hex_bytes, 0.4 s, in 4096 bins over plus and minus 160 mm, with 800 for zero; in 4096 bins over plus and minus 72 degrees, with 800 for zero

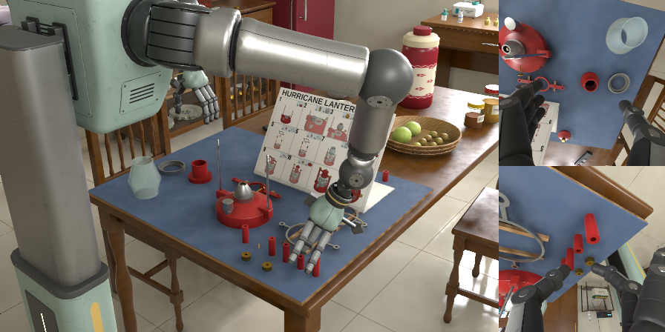R 110 773 1132, -49 87 10, -20 0 -98, 30, tips 0 -27 144, 23 101 131, 0 21 146, -23 102 129. L -183 595 1579, 0 100 -1, -82 0 57, 111, tips 0 65 145, 23 -64 147, 0 -63 146, -23 -64 147. Base. Camera 863, -1 44 90, 100 3 0

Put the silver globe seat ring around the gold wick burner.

7FC7FE801800800800BC980080080080080F7F08008008008008008006F8B90B967FA7F485A1CF800800800800800800800800800800800800800800800
